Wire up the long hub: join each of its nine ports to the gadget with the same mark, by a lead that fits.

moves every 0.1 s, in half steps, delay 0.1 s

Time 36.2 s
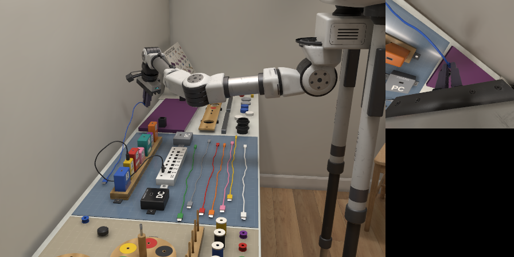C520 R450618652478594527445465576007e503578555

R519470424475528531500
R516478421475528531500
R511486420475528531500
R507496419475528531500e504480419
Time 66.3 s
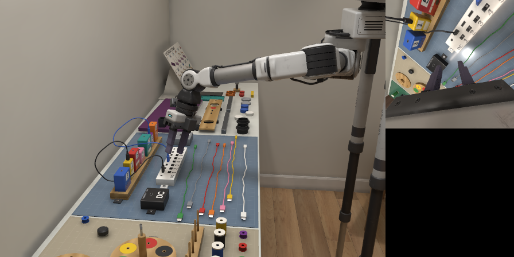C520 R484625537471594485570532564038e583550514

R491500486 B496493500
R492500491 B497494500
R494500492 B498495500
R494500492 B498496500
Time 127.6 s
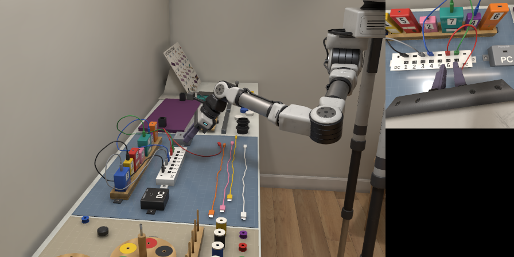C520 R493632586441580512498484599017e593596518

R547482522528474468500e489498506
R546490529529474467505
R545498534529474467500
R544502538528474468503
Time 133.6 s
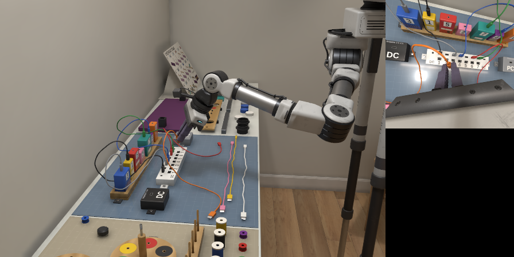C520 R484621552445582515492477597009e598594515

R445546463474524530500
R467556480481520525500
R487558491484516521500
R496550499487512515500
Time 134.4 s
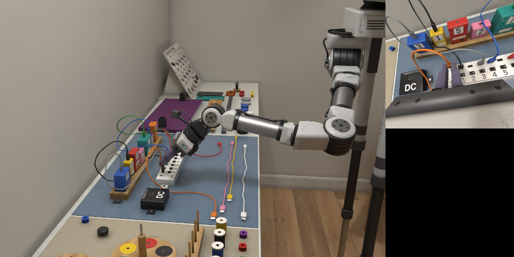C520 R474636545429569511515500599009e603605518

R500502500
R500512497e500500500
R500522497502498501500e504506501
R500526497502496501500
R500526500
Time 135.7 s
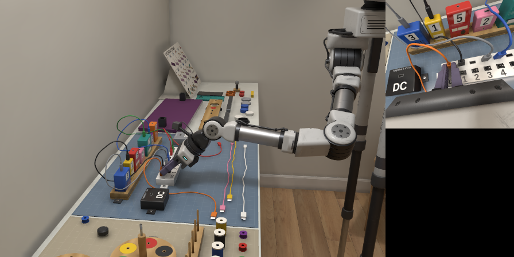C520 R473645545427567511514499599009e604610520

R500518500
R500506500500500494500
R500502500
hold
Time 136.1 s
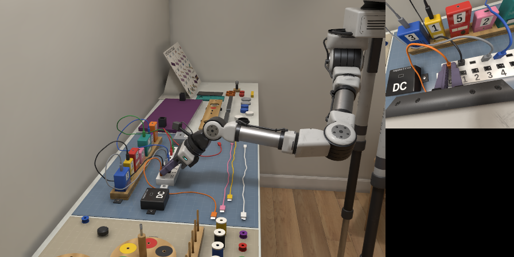C520 R473645545427568511514499599009e604610520

hold
R501502498500498497510
R501502498500500497506
hold
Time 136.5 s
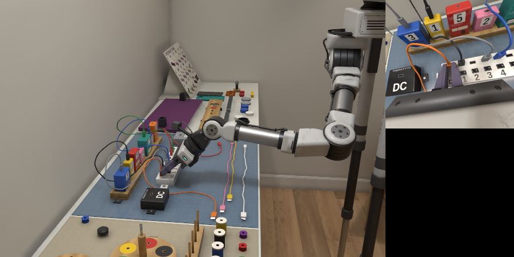C520 R473645545428569511514499599009e604610520

hold
hold
hold
hold
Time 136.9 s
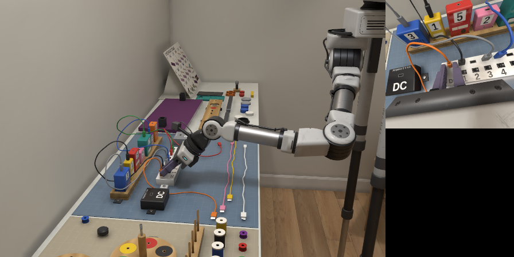C520 R474645544429569511514499599015e604609520

hold
R514488499e512492492
R527474497e524488484
R538462493494504498500
R540458490488512492500
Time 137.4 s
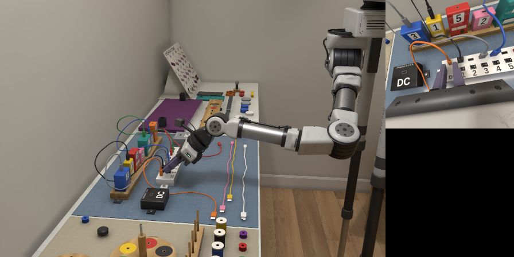C520 R477641544429569511514499599015e606608518

R542456486478520486500
R541456483470526482500
R540462479467530480500
R538470472466530478503
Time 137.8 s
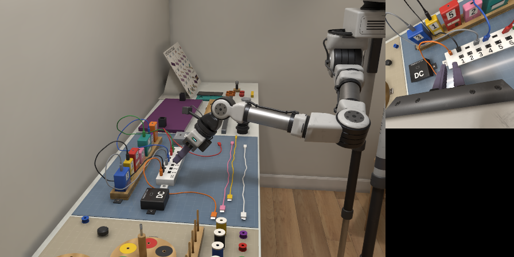C520 R486632541438578508530514594015e609597513

R534480464465530480500e497426482
R531490458465532480506
R529498451466532478500
R528504450464530477503
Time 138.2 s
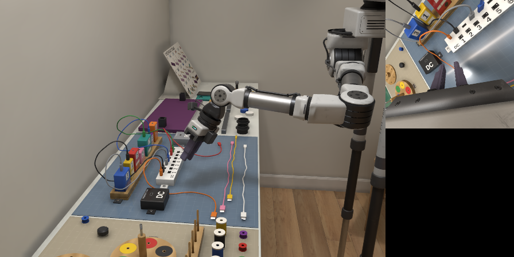C520 R494628531454589498557532576021e608579508

R526506449463530478500
R525506447465532480504
R526506446465532480500
R524506444465530480503e496454499
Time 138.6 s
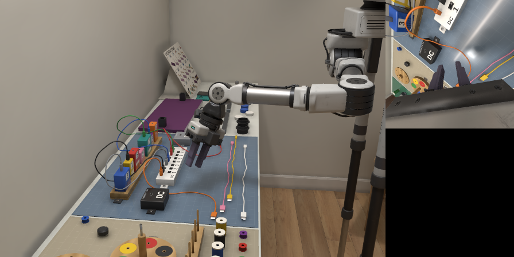C520 R500630520466592483577538551028e607571508

R524506444465530480500e494458500
R523506446466530478503e496462502
R523504446464530477500e499466502
R523506446463532478503e499472502
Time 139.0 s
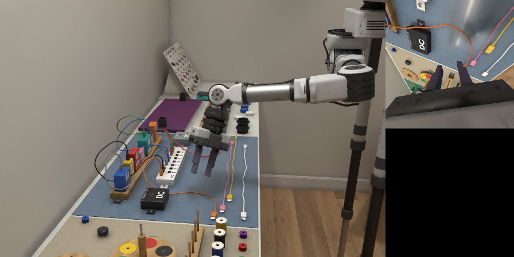C520 R505631508475591466592534522034e607563508

R522506447465532480500e502470501
R522510450465530480500
R521514455465530480500
R517520459465530480500
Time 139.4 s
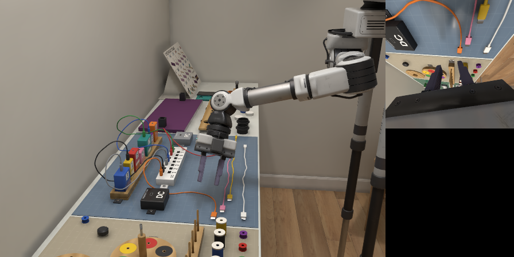C520 R510632499478584450597523496037e607558508

R513530469467528480500
R510536482470526482503
R506534490475522486500
R505526494482516490500
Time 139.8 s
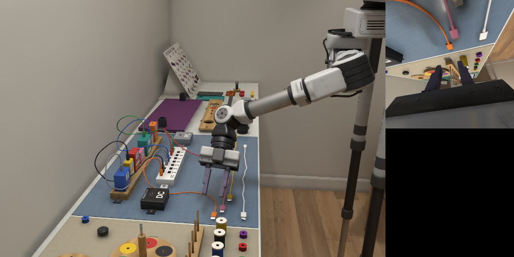C520 R512639493478574436596505472037e605557509

R503514497491508495500
hold
hold
R500500500
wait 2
R500514500500500500484
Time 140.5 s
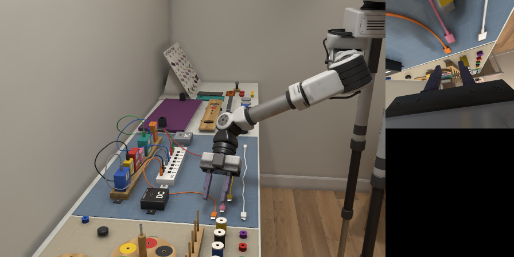C520 R513642493477571433594500467040e603558509

R500530500
R500536500500498500500
R502532501
R502526501
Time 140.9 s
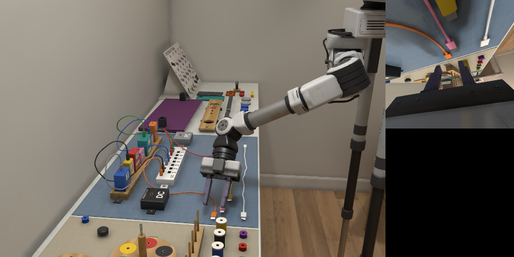C520 R513647493477571433595500468028e602562509

R500522500
R500520500
R500516500
R500510500
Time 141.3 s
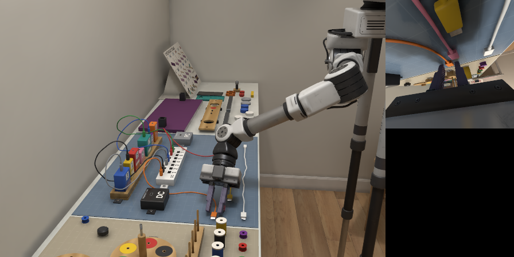C520 R513652493477571433595500468024e601565510

hold
hold
R500504500501500498476
hold
hold
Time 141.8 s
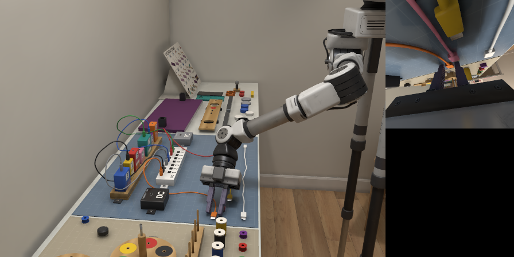C520 R513652493477571433595500468024e601565510

hold
hold
hold
hold
hold
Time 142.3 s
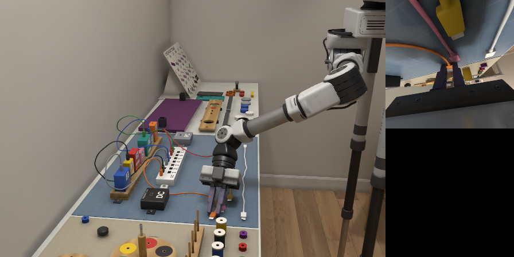C520 R513652493477571433595500468014e601565510

R499490502507494504500
R496474502515486507500e507482498
R492454503521480513500e514476496
R488440505527476515500
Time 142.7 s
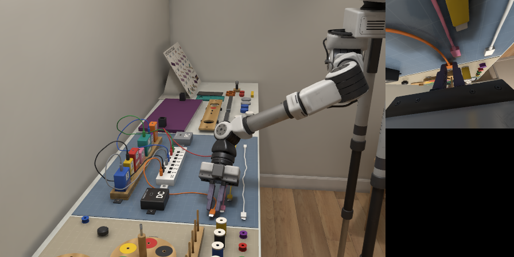C520 R512649493478574437596506474014e602564509

R483436507532472518500
R478436510535470520500
R474444512534470522500
R467454516534470522500
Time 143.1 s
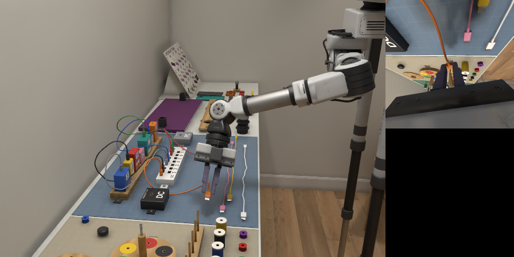C520 R507634495478586453597525502014e606561508

R462464520535470520500
R458470521535470520500
R453474523534468522500
R452478525534468522500e482518503
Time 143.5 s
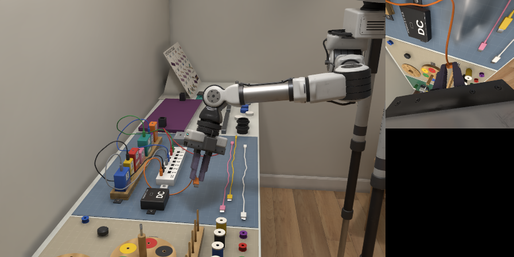C520 R499627500473592471588536531014e604565509

R451480526534470522500e482514506
R449480525534470522500
R449482525535470520500
R449484525535470520500
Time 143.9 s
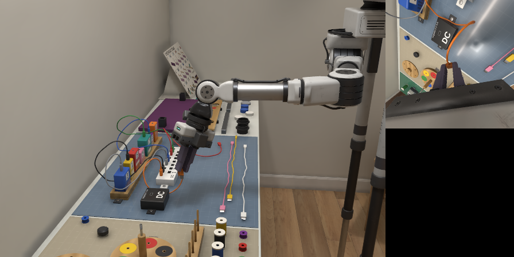C520 R489623504465592486574537556014e601567510

R448486523534470522500
R448492521534470522500
R447500518534468522500
R447508518534468522500e488538511
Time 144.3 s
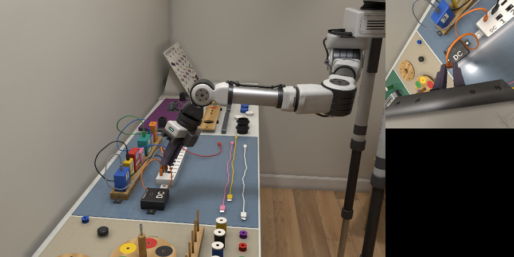C520 R477621509450587501550528582014e596576512

R454520516534470522500e495540509
R463530513534470522500
R478544507533472520500
R489552504530474518500
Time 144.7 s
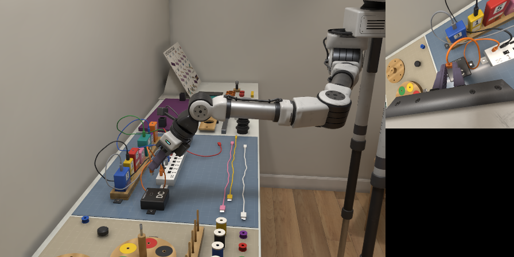C520 R469627512437577509527511596014e596587514

R497546500524478515500
R498534499518484510500
R500518500510492506500
hold
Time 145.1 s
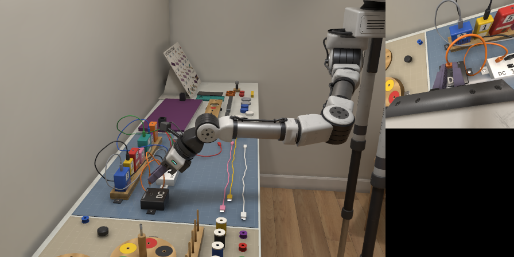C520 R468635512430570511515500599014e599595515

hold
hold
hold
hold
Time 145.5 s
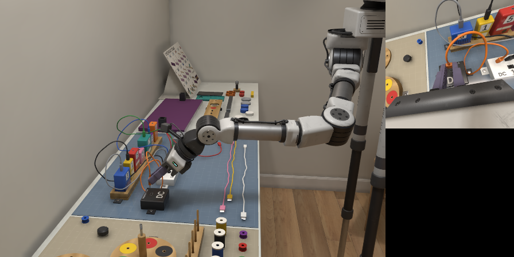C520 R468635512429570511515500599014e599596516

hold
R501512498
R501524498e502504501
R501528498
R501522498
R500518500
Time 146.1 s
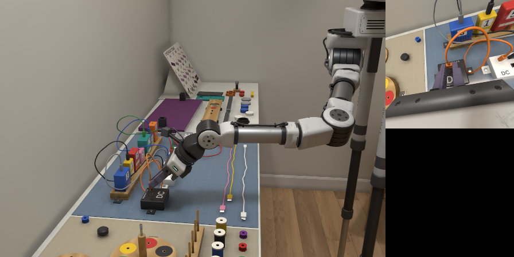C520 R468639512429570511515500599014e600597516

R500516500498498499500
R500520500
R500526500500500497500
R500534500
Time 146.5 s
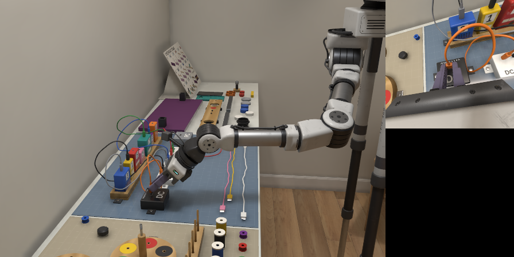C520 R468641512429569510514501599014e600599517

R500536500
R500536500
R500528500
R500516500
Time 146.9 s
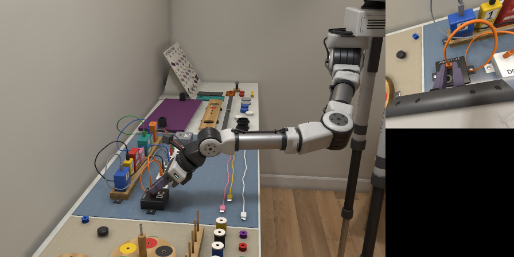C520 R468643512428568510514500599014e600601517

R500504500500500494500
R500502500
hold
hold
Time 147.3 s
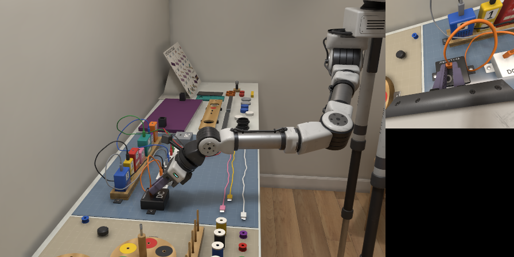C520 R468643512429570510515500599014e599600517

R500502500500500500500
R500502500500500500510
R500502500500500500506
hold
hold
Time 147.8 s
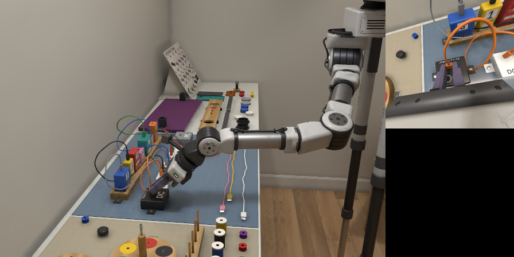C520 R468643512429570510515500599021e599600517

hold
hold
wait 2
R515486498
R530472497501498498500e530486481
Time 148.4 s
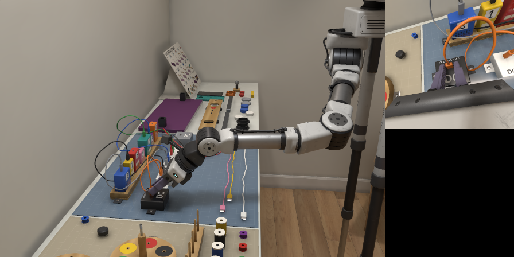C520 R468644512429570510515500599020e599600517

R542458497504496495500e537478476
R550450504508492491500e539472476
R559444517517482483500
R566448536524474476500
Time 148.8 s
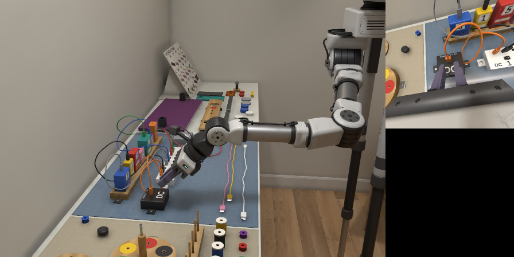C520 R477635512431572510511497599020e607596513

R562466562528470471500
R551488584528468468503e501476493
R542502598529468467500e489482498
R543508603530468468505e482492503
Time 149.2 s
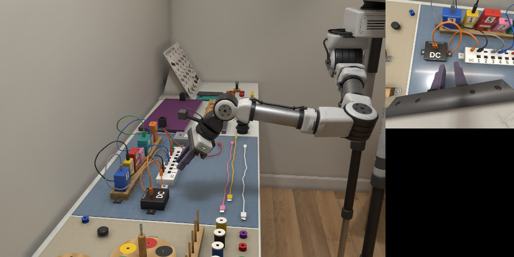C520 R489628524443582511487478597020e612590510

R541510605530468468500e479500506
R541508605529468470500e475502507
R540508606529468470500e472508510
R540508606529468470504e470512513
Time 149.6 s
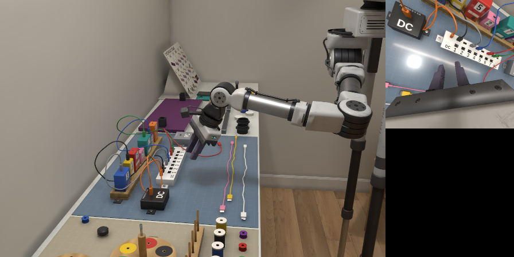C520 R498629546459590518459464584025e608590511

R541506605529468470500e473514513
R541506605529468470500e473518516
R541506605530468468500e474522517
R540504606530468468503
